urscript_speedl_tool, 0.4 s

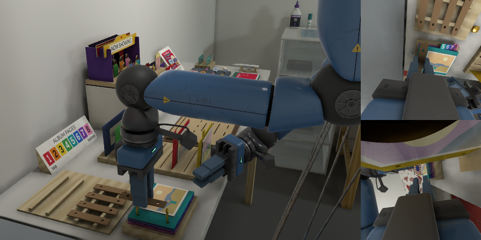R 47 444 664, -74 14 -66, 5 99 15, 13. L -71 422 565, 0 100 0, 33 0 94, 17. Base. Camera 509, 0 42 91, 100 0 0

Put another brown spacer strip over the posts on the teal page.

speedl(in_tool([0.000, 0.000, 0.000, 0.00, 0.00, 0.00]), a=5) # right
rq_move(220) # right
speedl(in_tool([-0.025, -0.002, 0.001, 0.00, 0.00, 0.00]), a=5) # left
rq_move(255) # left
set_base([0.000, 0.000, 0.000])
